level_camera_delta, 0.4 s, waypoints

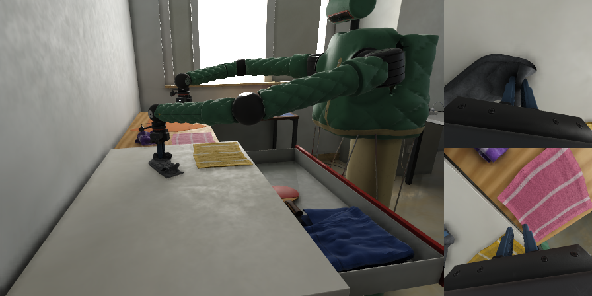R -220 320 1535, 0 100 0, 32 0 95, 20. L -306 443 1238, 0 100 -1, 23 1 97, 13. Base. Camera 1285, -1 32 95, 100 2 0

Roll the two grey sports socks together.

R500500499501500500500 L499503494500499499492 B500500500
